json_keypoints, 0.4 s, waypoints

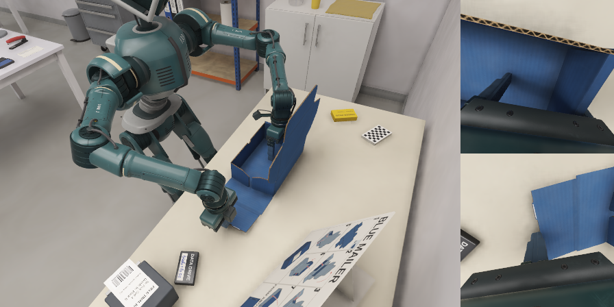R 533 -341 23, 0 15 -99, 0 99 15, 0. L 531 24 13, 0 -2 -100, 4 100 -2, 100. Base. Camera 823 -689 762, -41 57 -71, 85 53 -6
{"right": {"points": [532.0, -358.7, 141.8, 532.5, -351.0, 21.7, 532.6, -331.2, 24.6]}, "left": {"points": [530.1, 27.1, 133.4, 532.9, 84.0, 12.0, 528.3, -35.5, 14.9]}, "base": [0.0, 0.0, 0.000]}

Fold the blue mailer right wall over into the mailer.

{"right": {"points": [529.1, -381.9, 140.0, 532.8, -345.0, 25.4, 532.8, -326.5, 33.1]}, "left": {"points": [529.1, 22.7, 121.2, 531.9, 83.2, 1.4, 527.3, -37.2, 1.0]}}
